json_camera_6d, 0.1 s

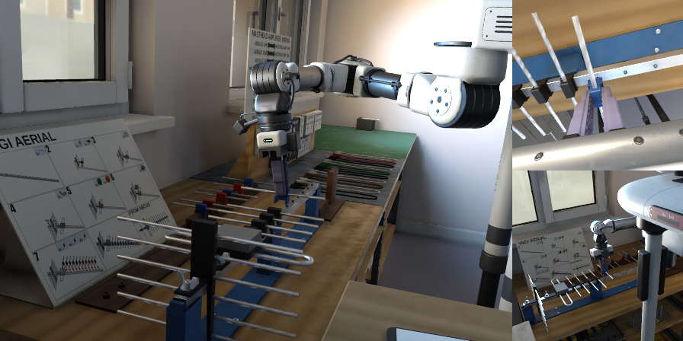R 53 37 1036, 11 98 15, 34 -18 92, 13. Base. Camera 410, 6 -98 -21
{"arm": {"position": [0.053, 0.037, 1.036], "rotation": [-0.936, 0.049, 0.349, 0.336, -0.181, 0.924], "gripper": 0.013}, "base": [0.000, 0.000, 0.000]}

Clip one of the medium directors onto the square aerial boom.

{"arm": {"position": [0.052, 0.045, 1.038], "rotation": [-0.935, 0.049, 0.352, 0.338, -0.180, 0.924], "gripper": 0.000}, "base": [0.000, 0.000, 0.000]}
